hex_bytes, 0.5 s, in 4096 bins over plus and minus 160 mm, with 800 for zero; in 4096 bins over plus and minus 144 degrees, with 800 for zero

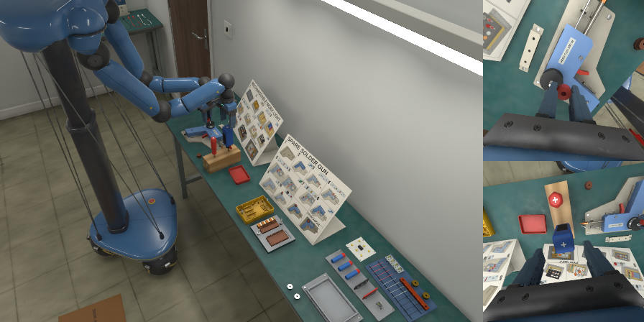R -57 1029 1392, 1 100 0, -55 1 83, 71. L -182 1180 1621, 0 100 -1, -68 -1 -74, 24. Base. Camera 1289, 1 68 73, 100 -1 0

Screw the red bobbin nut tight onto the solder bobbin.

8008008008008008003E57E16EA8818027FC77EFFF800800800
